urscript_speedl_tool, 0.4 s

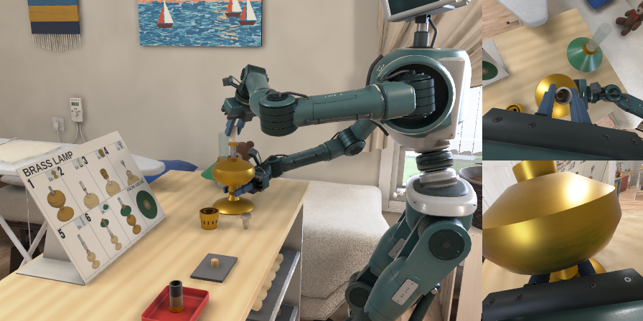R -29 508 1433, -68 17 -71, -72 0 69, 38. L -26 311 1438, -30 85 44, 83 0 55, 25. Base. Camera 566, 0 27 96, 100 0 0

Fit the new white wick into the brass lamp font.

speedl(in_tool([0.000, 0.000, 0.000, 0.00, 0.00, 0.00]), a=5) # right
rq_move(189) # right
speedl(in_tool([-0.012, 0.000, 0.019, 0.00, 0.00, 0.00]), a=5) # left
rq_move(210) # left
set_base([0.000, 0.000, 0.000])
